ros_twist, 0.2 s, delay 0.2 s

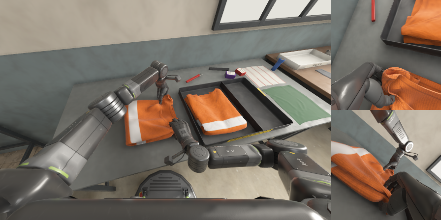R 363 -43 27, 47 15 -87, 82 28 49, 35, tips 15 21 124, 22 71 126, 4 71 126, -12 66 122, -28 91 109. L 575 20 24, -46 18 -87, -81 32 50, 39, tips 15 -11 124, 21 -65 126, 4 -63 126, -13 -63 122, -27 -64 109. Base. Head 0 50. Camera 93 -1 562, 60 0 -80, 0 -100 0

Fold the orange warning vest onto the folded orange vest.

right_twist: {linear: {x: 0.002, y: -0.001, z: -0.006}, angular: {x: 0.00, y: 0.00, z: 0.00}}
right_gripper: {position: 0.015}
right_thumb: {thumb_x: 0.001, thumb_y: 0.009, thumb_z: 0.000}
right_index: {index_x: 0.004, index_y: -0.005, index_z: 0.000}
right_middle: {middle_x: -0.001, middle_y: -0.005, middle_z: -0.001}
right_ring: {ring_x: 0.000, ring_y: -0.016, ring_z: -0.004}
right_little: {little_x: 0.000, little_y: 0.000, little_z: 0.000}
left_twist: {linear: {x: 0.000, y: -0.001, z: -0.002}, angular: {x: 0.00, y: 0.02, z: 0.00}}
left_gripper: {position: 0.018}
left_thumb: {thumb_x: 0.000, thumb_y: 0.000, thumb_z: 0.000}
left_index: {index_x: 0.000, index_y: 0.021, index_z: -0.004}
left_middle: {middle_x: 0.000, middle_y: 0.017, middle_z: -0.004}
left_ring: {ring_x: 0.000, ring_y: 0.019, ring_z: 0.000}
left_little: {little_x: -0.001, little_y: 0.020, little_z: 0.000}
cmd_vel: {linear: {x: 0.000, y: 0.000}, angular: {z: 0.00}}
head: {pan: 0.00, tilt: 0.00}
